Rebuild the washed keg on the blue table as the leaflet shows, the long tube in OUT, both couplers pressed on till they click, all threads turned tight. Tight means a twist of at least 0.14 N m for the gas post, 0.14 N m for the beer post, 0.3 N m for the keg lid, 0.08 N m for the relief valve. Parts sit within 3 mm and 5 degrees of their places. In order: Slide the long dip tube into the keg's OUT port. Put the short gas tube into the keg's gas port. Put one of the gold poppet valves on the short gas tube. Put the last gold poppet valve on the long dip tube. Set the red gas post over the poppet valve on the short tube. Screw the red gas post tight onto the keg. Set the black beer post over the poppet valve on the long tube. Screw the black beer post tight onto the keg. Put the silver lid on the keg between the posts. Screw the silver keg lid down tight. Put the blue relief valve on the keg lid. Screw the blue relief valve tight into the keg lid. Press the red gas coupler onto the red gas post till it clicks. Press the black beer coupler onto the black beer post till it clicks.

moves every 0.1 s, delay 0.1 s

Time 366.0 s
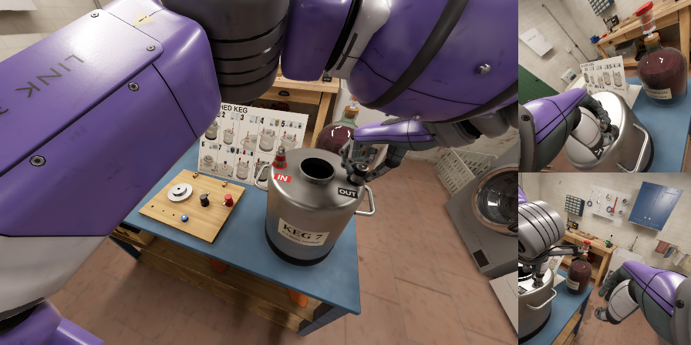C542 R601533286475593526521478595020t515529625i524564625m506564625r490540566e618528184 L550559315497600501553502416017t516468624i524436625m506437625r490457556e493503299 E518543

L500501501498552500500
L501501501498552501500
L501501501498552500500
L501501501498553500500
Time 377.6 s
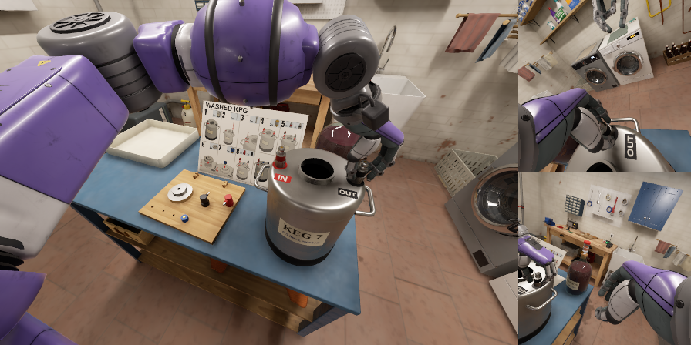C542 R601533286475593526521479595020t515529625i524564625m506564625r490540566e618528184 L550560315499600500405500469025t516473624i524433625m506433625r490458557e452513315 E518543

L501499500499450500500i500499500r500501506
L501499500499449500500t500501500r500501505
L502500500500447500500
L502500500501448500500r500500502e546487484
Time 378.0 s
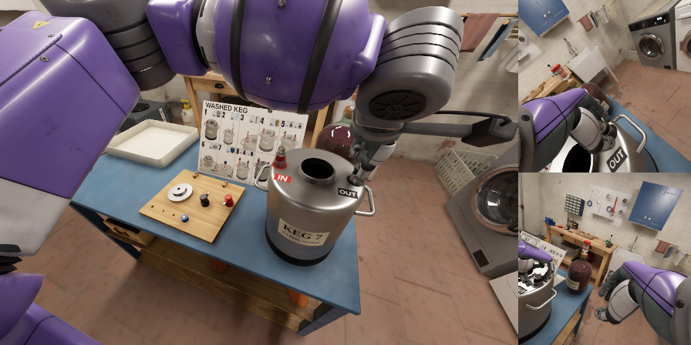C542 R601533286475593526521479595020t515529625i524564625m506564625r490540566e618528184 L550559315500600499452499412028t515474624i524432625m506432625r490460565e462504312 E518543

L501500500500449500500
L501500500500448500500
L501501500499448501500e545515486
L501501499499448501500t500495500i500504500m500504500
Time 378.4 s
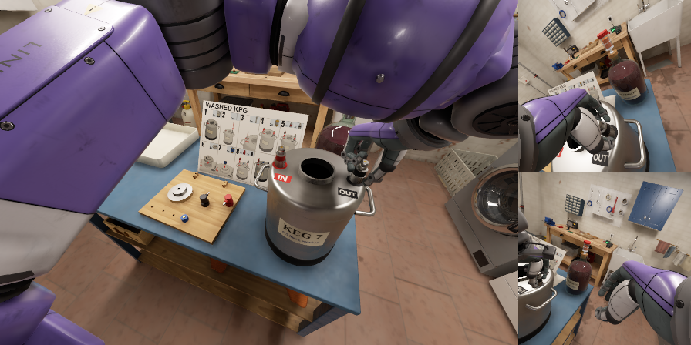C542 R601533286475593526521479595020t515529625i524564625m506564625r490540566e618528184 L551559315501600501527500404028t515475624i524432625m506432625r490460566e481501305 E518543

L500501499499448501500e537512482
L500500499500456501500t500495500i500504500m500499500e531501479
L501500499500477500500t500496500i500499500m500498500
L501500499500494500500t500496500
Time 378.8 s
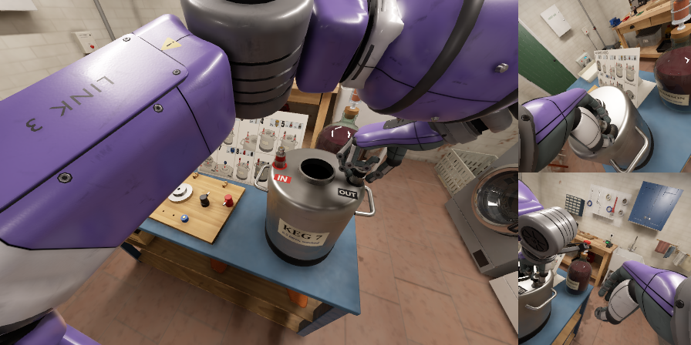C542 R601534286475593526521479595020t515529625i524564625m506564625r490540566e617528184 L551559315500600500582500443022t515469624i524434626m506432625r490460566e498506297 E518543

Lt500496500
L499500500500508500500t499496500
L499501500500528500500t500497499i499503500m500502500
L499500500500545500500t500493498i499505499m500504499r500500498e469493518
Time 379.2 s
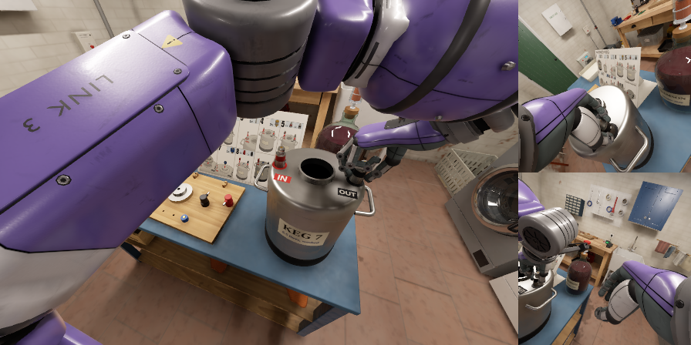C542 R601533286475593526521479595020t515529625i524564625m506564625r490540566e617528184 L551559315500600500577500436020t516467625i524433625m506431625r490460566e497506298 E518543

L499500499500551500500t500490496i499506498m500506498r500500497
L499500499500552499500t499488496i499506498
L499499500500552499500t499486495i499506498m500506498r500500497
L499499500500552500500t500485495r500500497e453501518
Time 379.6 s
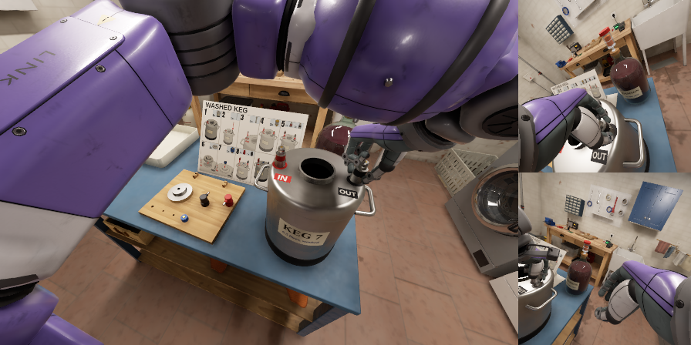C542 R601533286475593527521478595020t515529625i524564625m506564625r490540566e617528184 L551559315500600500501500400017t516466624i524435625m506433625r490460563e478503308 E518543

L499499500500551500500t500484494i499506498m500507497
L499499501500552500500r500499497e455511514
L500499501500552499500
L500499501500551499500
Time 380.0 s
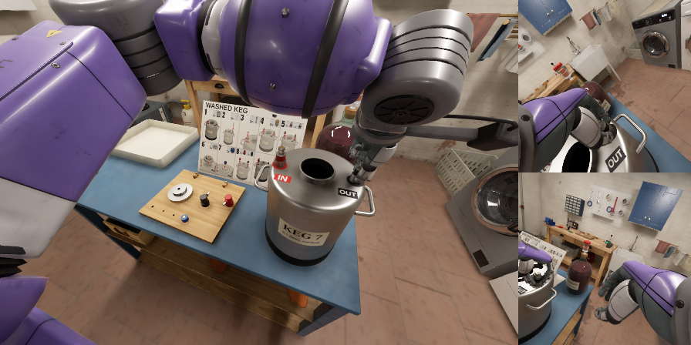C542 R601533286475593526521479595020t515529625i524564625m506564625r490540566e618528183 L550560314499600500438500422017t516466624i523436624m506433625r490459559e464506312 E518543

L500498501499549499500r500499498e474520507
L501498502499547499500
L502499502500546499500
L502498502500547499500i500505499r500499498
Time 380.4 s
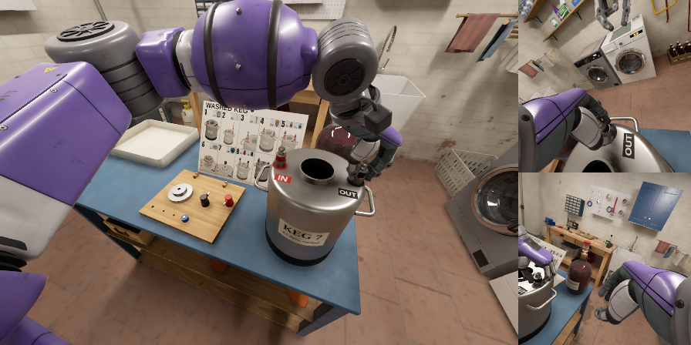C542 R601533286475593526521479595020t515529625i524564625m506564625r490540566e618528184 L550560315499600501400499492017t516466624i523436624m506434624r490458557e452518316 E518543

L502498501499548500500
L503499501499549500500t499487496i500504500m500504499r500499499
L503499500499535499500t499495499i499501500m500502500r500500501
L503498499499520499500t499500500i499500500m500499500r500501501
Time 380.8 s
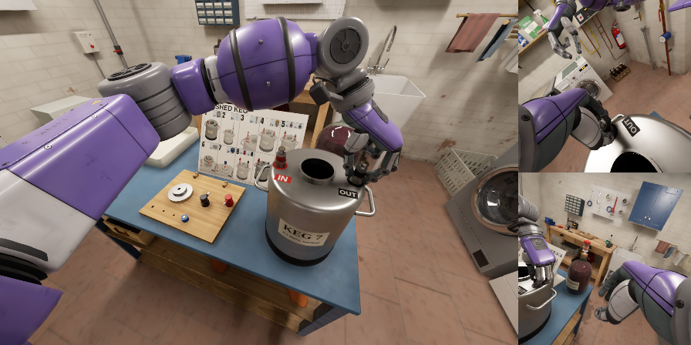C542 R601533286475593526521479595020t515529625i524564625m506564625r490540566e618528183 L550560316500600500413500550017t517467624i524436625m506434624r490457556e458526317 E518543

L502499498500505500500t499500500i499498500m500498500r500501501e505497499
L502500499500493501500t499500499i500498499m500497500
L501500499500475501500t499500499i500497499m500497500
L501501499499458501500i500499500m500499500
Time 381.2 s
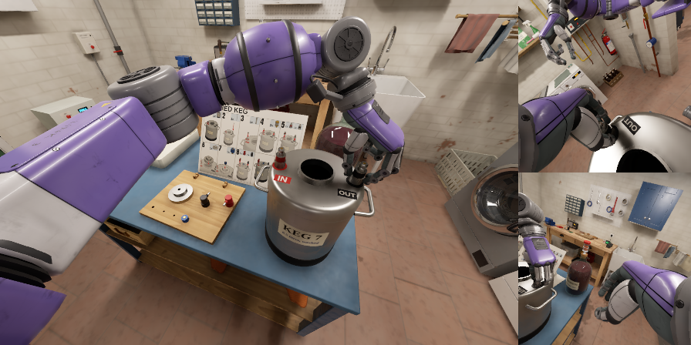C542 R601534286475593526521479595020t515529625i524564625m506564625r490540566e617528183 L550560316500600501414500551023t517471625i523435624m507432625r490458557e461527317 E518543

L500500498499451500500i500501500m500502500e474474499
L500500498500452499500t500498499
L500499498500452499500
L501498499499453499500t500499500
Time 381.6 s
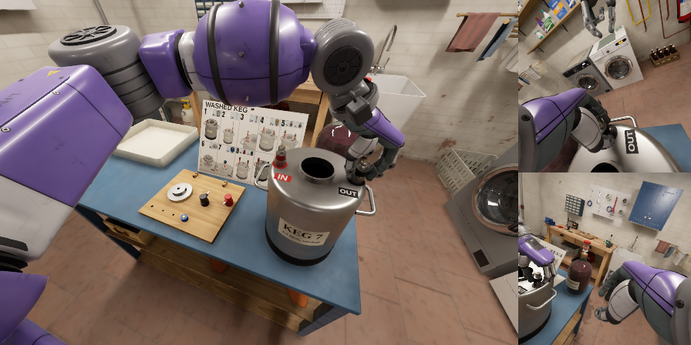C542 R601533286475593527521478595020t515529625i524564625m506564625r490540566e618528184 L550559315500600501402500482022t516470624i523435624m507433625r490458557e452516316 E518543

L501500500499452500500
L501500500499450500500
L502500500500449500500e538480489
L502501500500447500500
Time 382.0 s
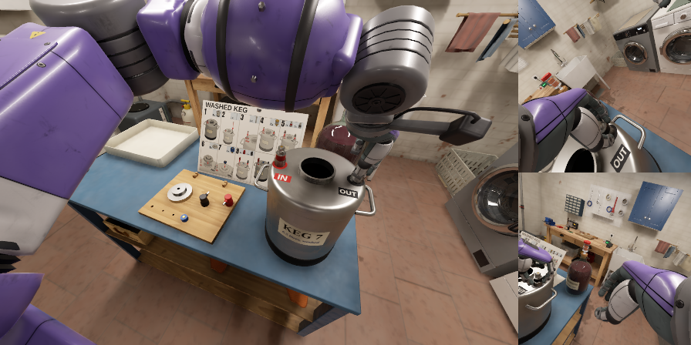C542 R601533286475593526521479595020t515529625i524564625m506564625r490540566e618528184 L550559315500600500438500422021t516470624i523435624m507433625r490458557e459506313 E518543

L501500500500447500500m500501499e547486483
L500501500500448501500
L501500500500448501500e546508485
L501501499499449501500
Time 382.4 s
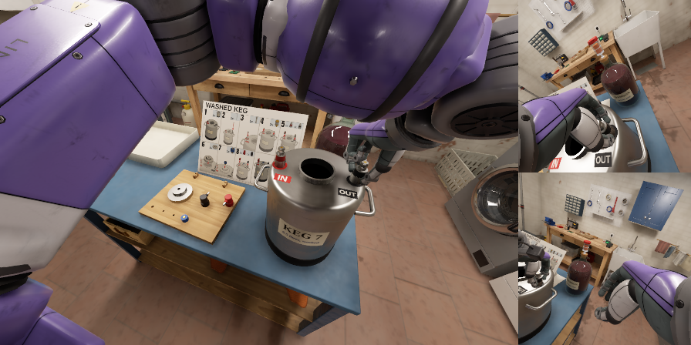C542 R601533286475593526521479595020t515529625i524564625m506564625r490540566e617528184 L551559315501600501521500402021t516470624i523435624m507433624r490458557e482502305 E518543

L501501499499447500500t499497500i500499501m500498501r500502509
L500501499500448501500i500497501e537509480
L500500499500460501500t499497500e527501481
L501499500500481500500t499500500i500499500
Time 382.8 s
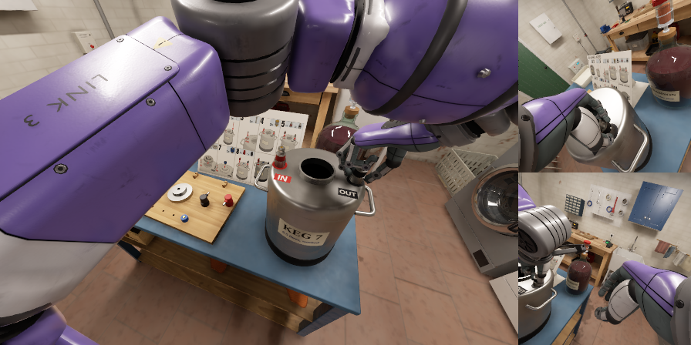C542 R601533286475593526521479595020t515529625i524564625m506564625r490540566e617528184 L551560315500600500580500440021t515468624i523432625m507431625r490460565e497506298 E518543

Lt500495498i500504499m500503499
Lt501489496i499507498m499506498r500500497
L500501500500512500500t501492498i500505499m500504499
L499501499500533500500r500500497
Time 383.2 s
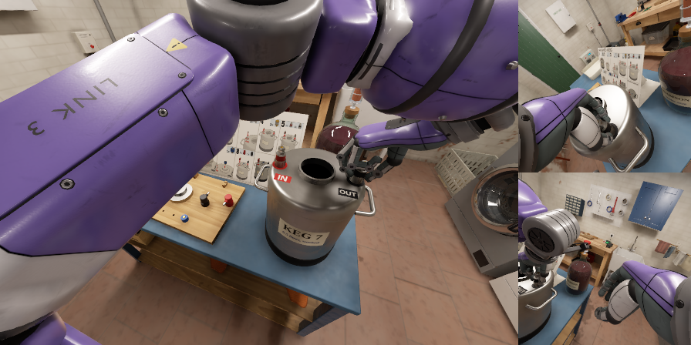C542 R601533286475593526521479595020t515529625i524564625m506564625r490540566e617528184 L551560315500600500582500442018t515466623i523434625m506433624r490460564e498506297 E518543

L499500499500547500500t501491498i499505499m500503499r500500497e467493519
L499500500500552500500t501491497m500504499
L500500500500551499500t501489496i499506498m500505498r500500497
L500499500500552499500t501487495i499507498m500505498r500499497e456497518
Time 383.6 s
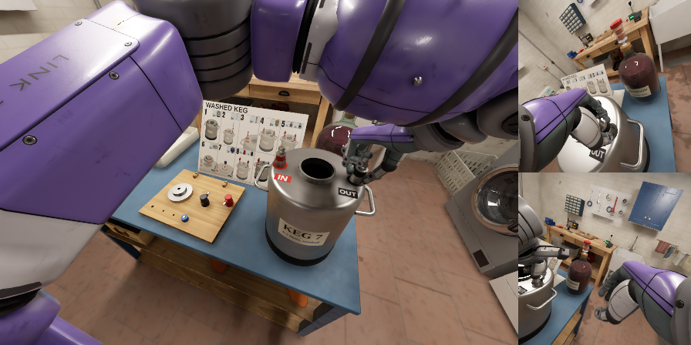C542 R601533286475593526521479595020t515529625i524564625m506564625r490540566e618528184 L551560315500600500526500403018t515466624i523434625m506434624r490460560e486504304 E518543

L500500500500551500500t501486495m500506498
L500499500500551500500r500499498
L500499501499552500500r500499498e455513514
L501499501499552499500
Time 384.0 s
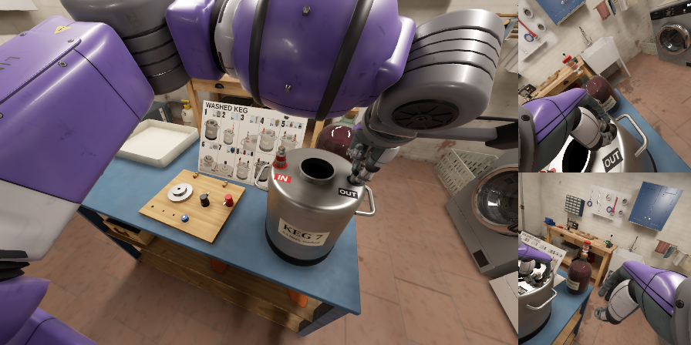C542 R601533286475593526521479595020t515529625i524564625m506564625r490540566e618528183 L550560315499600500443500418017t514466623i523435625m506434624r490458557e462506313 E518543

L501499500500550499500
L501499500500549499500r500499499e477519506
L502499501499547500500
L502499501499547500500
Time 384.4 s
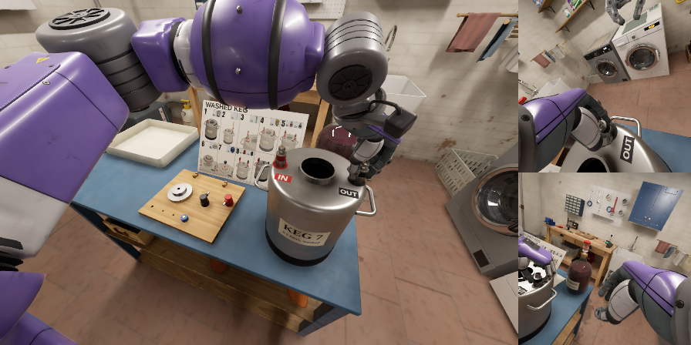C542 R601533286475593526521479595020t515529625i524564625m506564625r490540566e618528183 L550559315499600501405500469017t514466623i523435624m506434624r490457556e453512315 E518543

L502499500499547500500
L502499500499549500500
L503499499499548500500t501489497i500504499m500503499
L503499498499534499500t500497499i500501500m500501500e524509498
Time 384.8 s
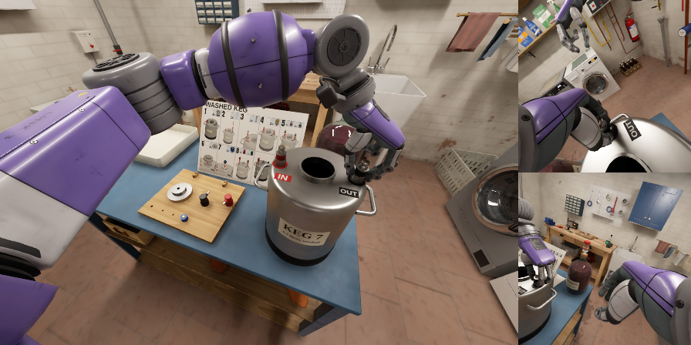C542 R601532286475593526521479595020t515529625i524564625m506564625r490540566e618528184 L550559315500600501408499539017t515467624i523435624m506435624r490457555e456523317 E518543

L502499498499517500500t499500500i500499500m500499500
Lt499500499i500498500m500498500
Lt499500499i500497500m500497500
Li500499500
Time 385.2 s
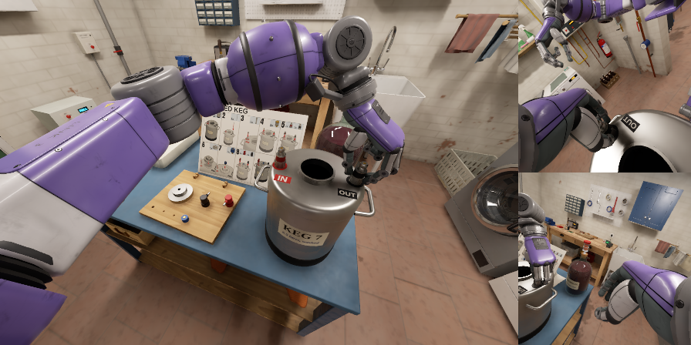C542 R601534286475593526521479595020t515529625i524564625m506564625r490540566e617528183 L550560316501600501420500559022t516470624i523434624m506434624r490457555e462527317 E518543

L501500499499500500500i500501500m500499500
Lm500501500
Lt499498500
L500500500500496500500t499497500
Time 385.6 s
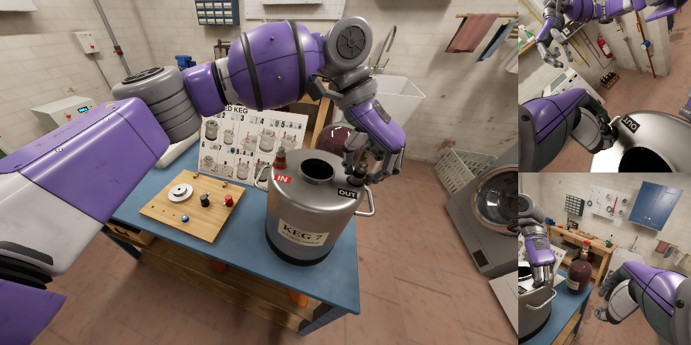C542 R601534286475593526521479595020t515529625i524564625m506564625r490540566e617528183 L550560315501600500420500559023t516471624i523434624m506433624r490457555e462527317 E518543

L500501500500488501500
L500501499500471501500
L500500499500457500500t499497499
L500499498500452499500e476473498
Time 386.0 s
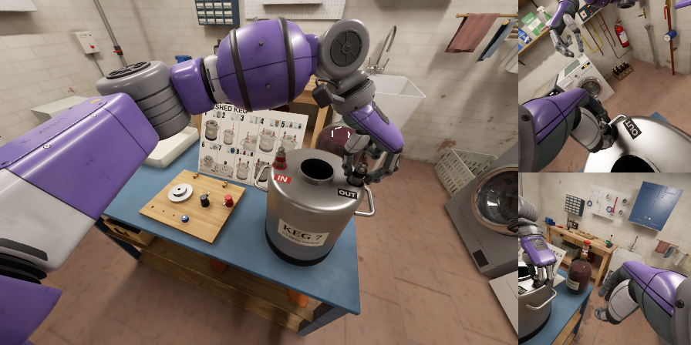C542 R601534286475593526521479595020t515529625i524564625m506564625r490540566e617528183 L550560315499600501405499532022t514471624i523435624m506433624r490457555e458525317 E518543

L501500498499453499500t501496499
L501500498499453499500
L501500499499453500500
L502500499500451500500t502497499e521474492
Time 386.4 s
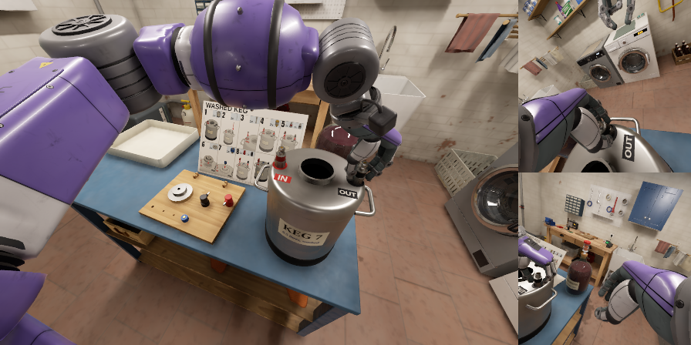C542 R601533286475593526521479595020t515529625i524564625m506564625r490540566e618528184 L550560315500600500407500463021t513469624i523435624m506433624r490457555e452514315 E518543

L502499500500448500500
L502499500500447500500m500501500e540480488
L501500500500448500500t502499500
L501500500500448501500m500502499e546490484
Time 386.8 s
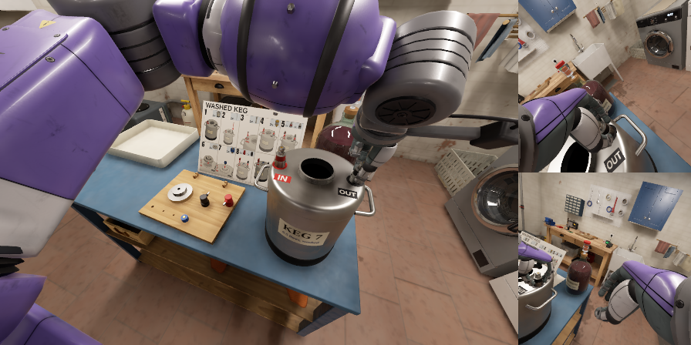C542 R601533286475593526521479595020t515529625i524564625m506564625r490540566e617528184 L551560315501600500458500409020t514469623i523435624m506433625r490457555e464504312 E518543

L501501500500448501500
L501500500500447501500m500502499e546509485
L500500500499447501500t500502501i500498501m500499501r500502505
L500501500499448501500t500503501i500502501m500498501r500503511
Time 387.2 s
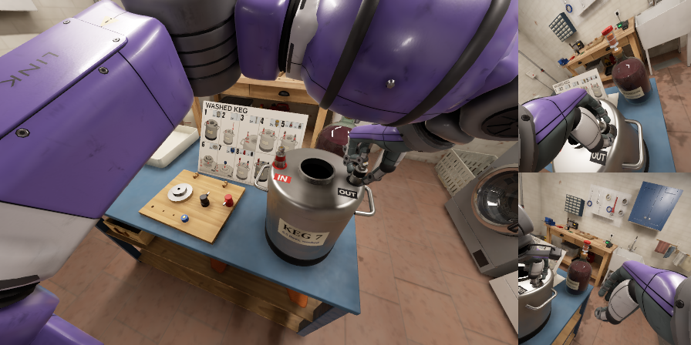C542 R601533286475593526521479595020t515529625i524564625m506564625r490540566e617528184 L551560315501600500534500406020t516469623i523434625m506433624r490457556e483503305 E518543

L500501499500449501500e537505478
L500500499500463501500t500502500i500505500e525498481
L501499499500485500500t500496499i500502499m500502499r500500501
Lt500489497i499505498m500505498r500499498
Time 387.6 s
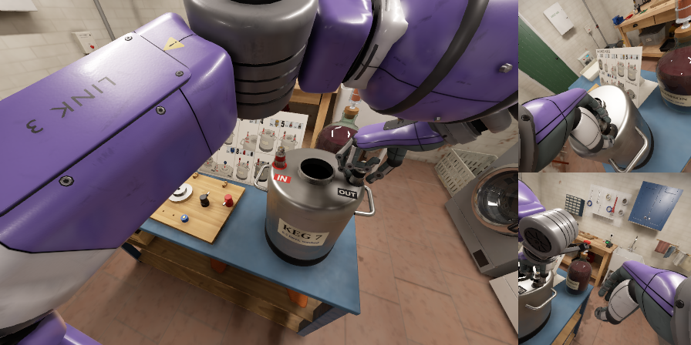C542 R601534286475593526521479595020t515529625i524564625m506564625r490540566e617528184 L551560315500600500582500443024t515472624i524435626m506431625r490460566e497506298 E518543

Lt501483495i498508497m500508497r500500497
L500500499500516500500m500507498r500500497
L500500499500537500500i499508497r500500497
L499499499500549500500t501490497i499508498m500505499r500500497e466495520
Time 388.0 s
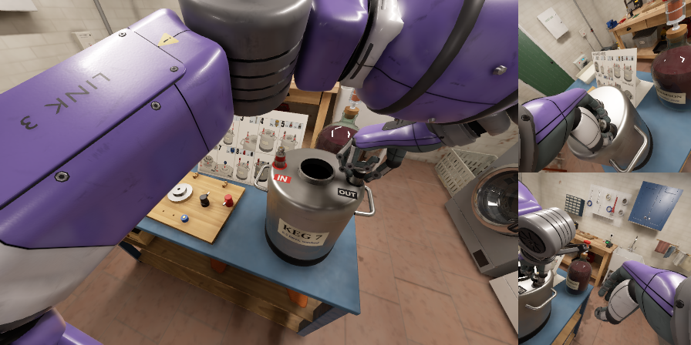C542 R601534286475593526521479595020t515529625i524564625m506564625r490540566e617528183 L551560315500600500565500424017t515466623i524435625m506434624r490460563e493504300 E518543

L499499499500550500500t501489497i499509498m500506499r500500497
L500500499500552499500t501488496m500506498r500499497
L500499499500551499500r500499497e455498518
L500499500500552500500i499507498r500499497
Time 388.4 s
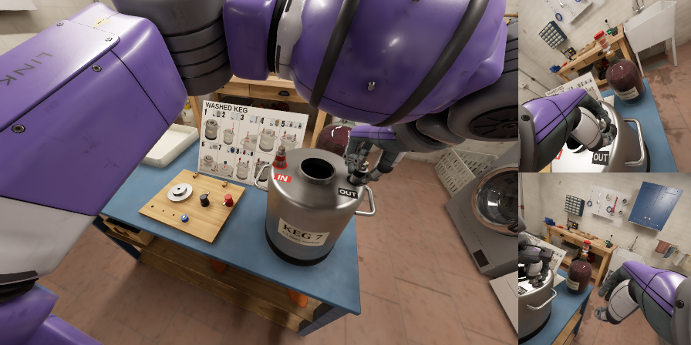C542 R601533286475593527521478595020t515529625i524564625m506564625r490540566e618528184 L551560315500600500503500400017t515466623i524436625m506434625r490459559e481504306 E518543

L500500500500552500500e454508515
L500499500500552500500
L500499500500551500500t502487496r500499499
L500499500500551500500t502489497i499506498m500505498e469519508
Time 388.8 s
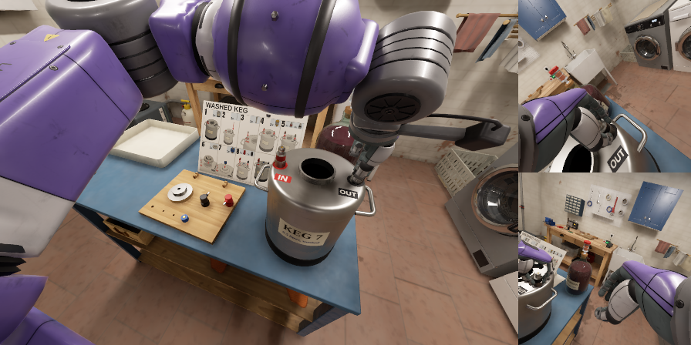C542 R601533286475593526521479595020t515529625i524564625m506564625r490540566e618528183 L550560315499600500426500433017t515467623i524436625m506435624r490458557e458509314 E518543

L501499500499548500500t502487496r500498499
L501499500499547499500i499507498
L501499500500547499500t502485495i499507498m500506498
L501500500500548500500
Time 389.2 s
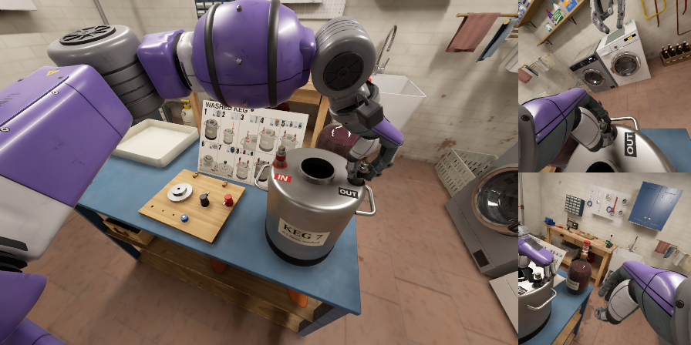C542 R601533286475593526521478595020t515529625i524564625m506564625r490540566e618528184 L550560315500600500401500489017t515468624i524437625m506435624r490456556e452516316 E518543

L502500500500549500500
L502499500500544500500t501490497i499504499m500503499e528515499
L502499499500530500500t499498500i500501500m500500499
L502499498500514500500t499501500i500499500m500499500
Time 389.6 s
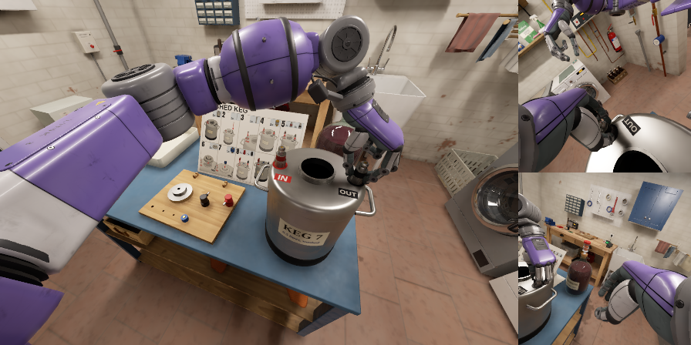C542 R601533286475593526521479595020t515529625i524564625m506564625r490540566e618528184 L550560316500600500415500553018t517468624i524437625m506436624r490456556e460526317 E518543

L501500498500506500500i500498500m500497501
Lt498500499i500497500m500496501
Lt498500499m500498500
Lm500501500
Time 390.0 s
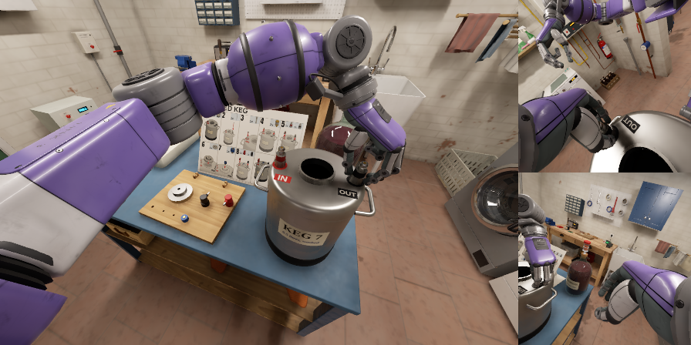C542 R601533286475593526521479595020t515529625i524564625m506564625r490540566e618528184 L550560315501600500420501560024t517472624i524434625m506433625r490456556e462527317 E518543

L500500500500498501500m500501500
L500500501500495501500m500501500
L500501501500486500500t499498500
L500501501500469500500e476487501
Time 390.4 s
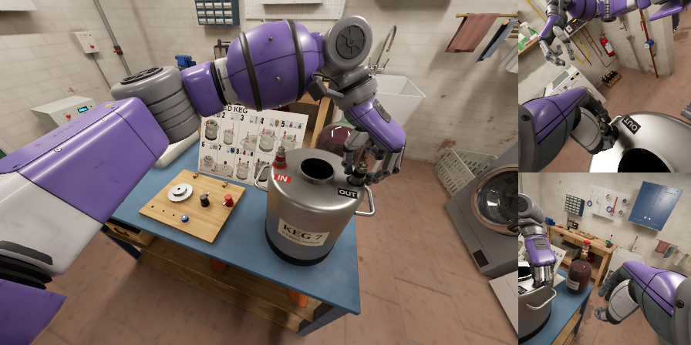C542 R601533286475593526521479595020t515529625i524564625m506564625r490540566e617528183 L550560315500600500416500554024t516472624i524434625m506434624r490456556e462527317 E518543

L499500500500456501500
L499499499500452500500t499498500
L500500498500453499500t500499500
L500500498499453499500
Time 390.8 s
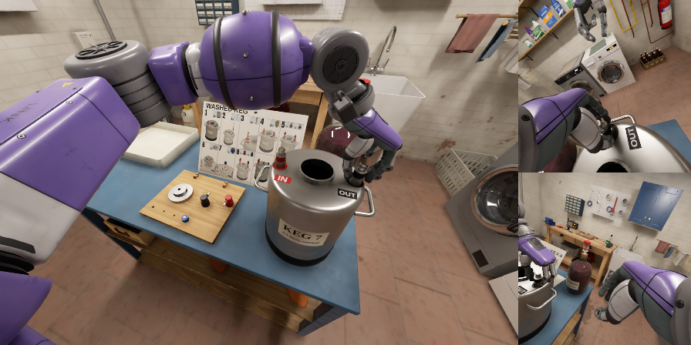C542 R601534286475593526521479595020t515529625i524564625m506564625r490540566e618528183 L550561316499600501400499494023t515471624i524434625m506434624r490456556e453520317 E518543

L500500499499452500500t501500500e512484496
L501500499499450500500t501502500i500499500r500501501
L501500499500447500500
L501499499500444500500t500497500i499505500m500499501r500503510
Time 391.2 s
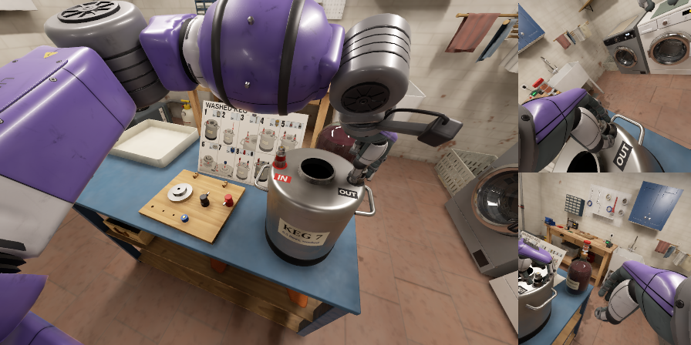C542 R601533286475593526521479595020t515529625i524564625m506564625r490540566e618528183 L550560315500600499430499429024t515472624i524433625m506433624r490457556e456511315 E518543

L501500499500445500500i499505500e547486486
L501500499500454500500i500505500
L500500500501477501500i500502499m500502499
L499500500500493501500t501482494i498510497m500510496r500500499
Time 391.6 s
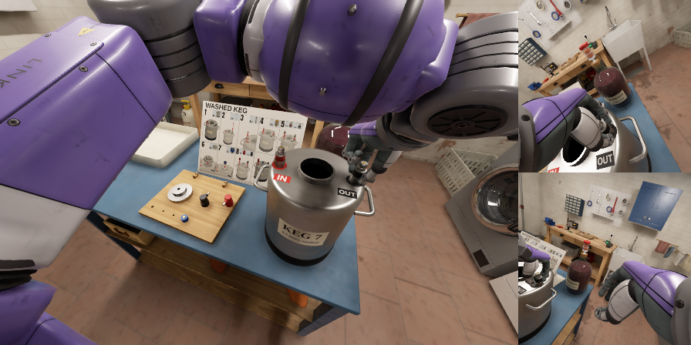C542 R601533286475593526521479595020t515529625i524564625m506564625r490540566e617528184 L550560315501600500492500400020t515469624i524437626m506432626r490460565e474505310 E518543

Lt504467484i497517493m499518492r500500497
L498500500500507500500t505461478i496522490m499521490
L498500500500520500500t504464480i496521491m499520491r500500497
L498499501500530500500i496521491m500520491r500500497e473502508
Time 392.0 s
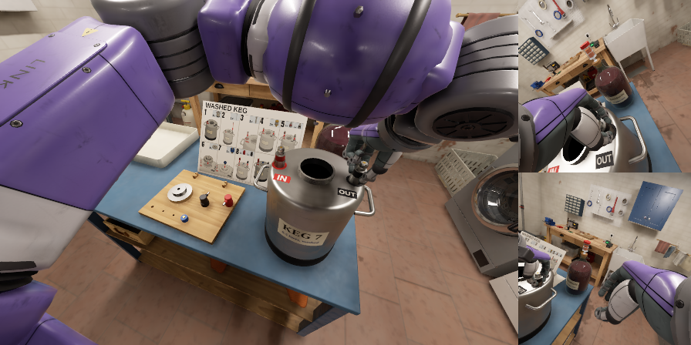C542 R601533286475593526521479595020t515529625i524564625m506564625r490540566e617528184 L550560315500600501482501402014t518465623i523438625m505435624r490460562e472506310 E518543

L498499501500535500500t502467483i497521492m500519492
L498499501500535500500t500469485i498519493m501516493r500499497
L499499501500535500500t499472487i498517493m500514494
L499499502500535500500t497476490i498514495m500512495r500499497
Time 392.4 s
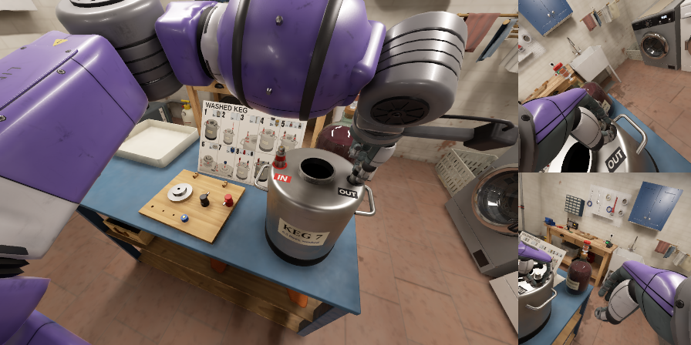C542 R601533286475593526521478595020t515529625i524564625m506564625r490540566e617528184 L550560315500600500436500423014t518465623i523438625m506436625r490459559e460509314 E518543

L499499502500536500500t497479492i499512496m500510496e477512505
L500499502500529500500t496481492i499511496m501509496r500499498
L500499502500515499500t497482493i498510497m501508497
Lt497483493i498508497r500499499
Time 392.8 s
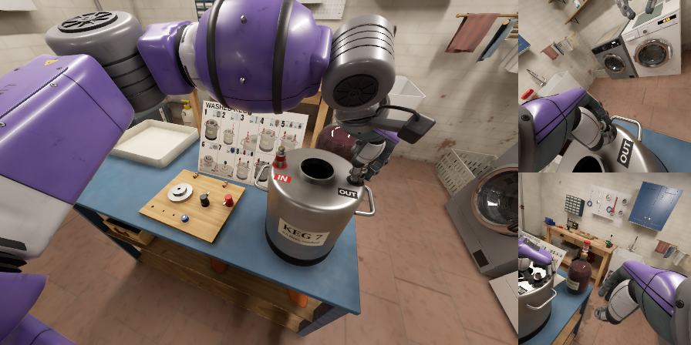C542 R601533286475593526521479595020t515529625i524564625m506564625r490540566e618528184 L550560315499600500412500453015t517467624i524439625m506435625r490458557e454513315 E518543

Lt498480492i498510496m500509496
Lt498477491i498511496m500511496
L500499502500506500500t499474490i498512496m499512496
L500499503500519500500t499473489i497513496m499513495
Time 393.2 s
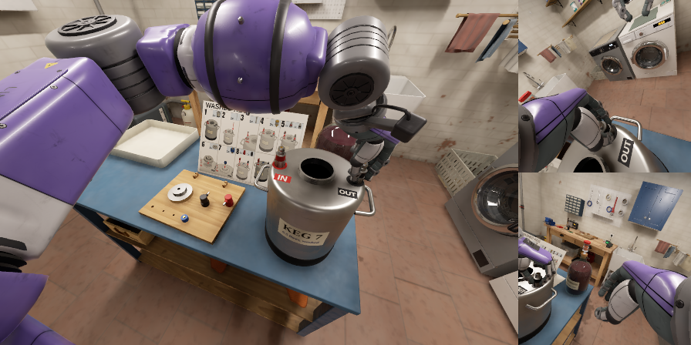C542 R601533286475593526521479595020t515529625i524564625m506564625r490540566e617528184 L550560315500600500411500455015t516467623i524439625m506435625r490457556e453514316 E518543

L500499503500523499500
L500499503500514499500t498475490i498512496m500511495
Lt497477491i498511496m500510496
Lt496479492m500509496
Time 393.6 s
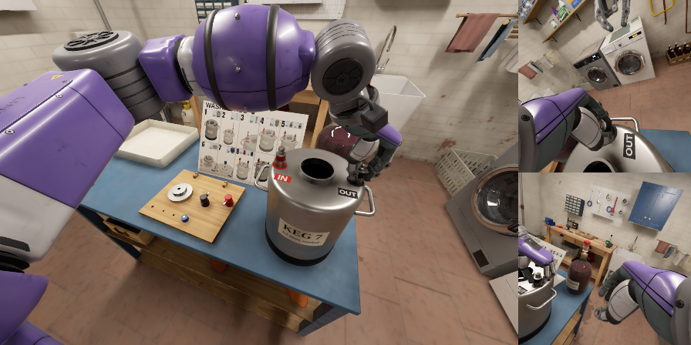C542 R601533286475593526521479595020t515529625i524564625m506564625r490540566e617528184 L550560315500600500403500476015t518467624i524439625m505436625r490457556e452517316 E518543

Lt495481493i498509497m501508497
L501499503500503500500t497489496i499505498m501505498
L501499503500506500500t500499500i500501500m500501500
L500499502500507499500t500501500i500499500m499499500
Li500499500m499498500
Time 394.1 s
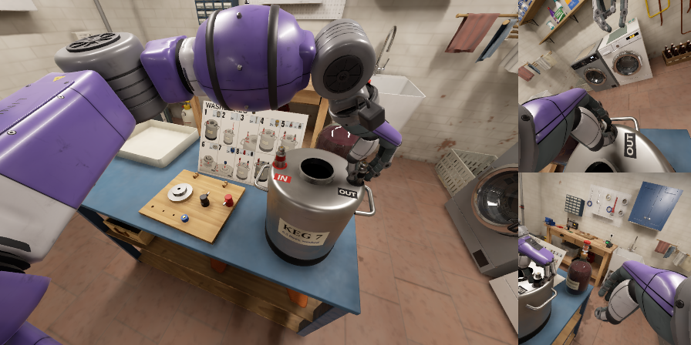C542 R601533286475593526521479595020t515529625i524564625m506564625r490540566e618528184 L550560315499600500402499480016t519468624i524438625m506436625r490457556e452518316 E518543

L500500502500500499500t498501500i500498500m500497500
L500500501500495500500t498502500i500498500m500497500e500495499
L500500500500485500500t498503500i500496500m500497500e501489498
L500500499500469500500t499503499m500499500e507490498
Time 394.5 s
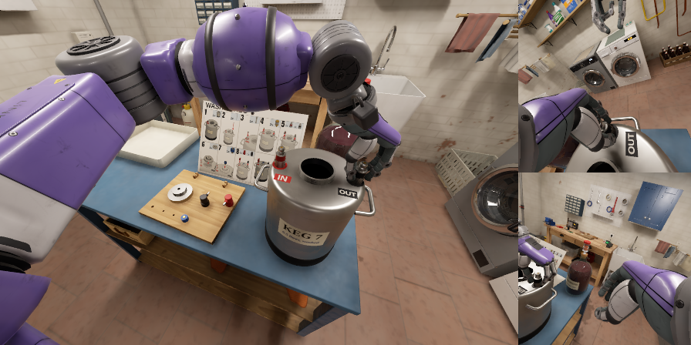C542 R601533286475593526521479595020t515529625i524564625m506564625r490540566e618528184 L550560316500600500403500477023t518471624i524435626m505432625r490457556e452516316 E518543

L500500499500456501500t497497500i499504500m501503500r500503510e517492498
L501499499500448500500m501504500
L502499499501451500500m501504500
L501500499501471500500t499500500i500500499m500505500
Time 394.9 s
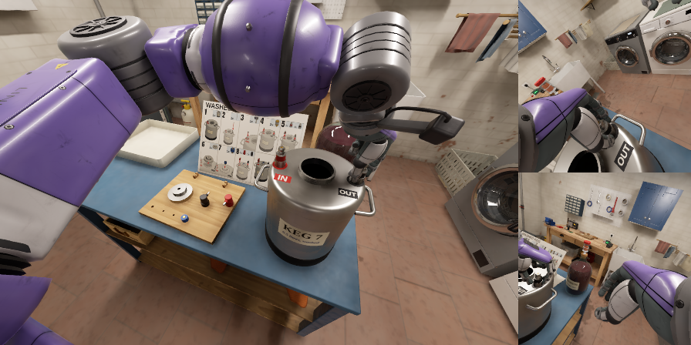C542 R601533286475593526521479595020t515529625i524564625m506564625r490540566e618528184 L550560315500600499431499428021t515470624i524435626m506434625r490460563e458513315 E518543

L499500500500490500500t502490497i499507498m500505498
Lt503475491i498514496m499511495r500499498
L499500500500503500500t504472489i498516495m499512494r500500497
L500500500500512500500t503472488i497517494m499512494e489501502
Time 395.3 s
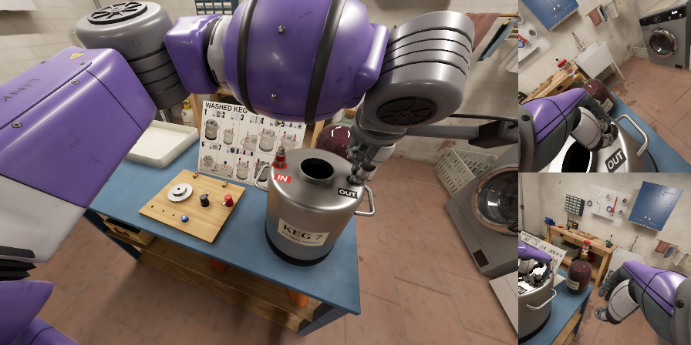C542 R601533286475593526521479595020t515529625i524564625m506564625r490540566e618528183 L550560315500600500452500412017t515468624i524437626m506436625r490460565e464511314 E518543

L500500501500522500500t502476490i497515494m500510495r500500497
L500499501500527500500t501480493i498513496m501508497r500500497
L500499501500527500500t499479492i498514495m501508497
L500499500500527500500t498477491r500499497
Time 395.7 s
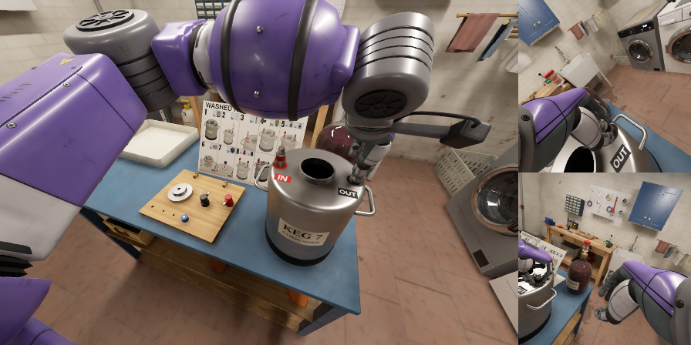C542 R601533286475593526521479595020t515529625i524564625m506564625r490540566e618528184 L550560315500600500430500428015t519467624i524437626m505438624r490460561e459513315 E518543

L500500500500527499500e486508502
L500500501500527499500t495478491r500499497
L500499501500525500500t493479492i498513496m500507497
L501499500500515500500t492480492i498512496r500499498
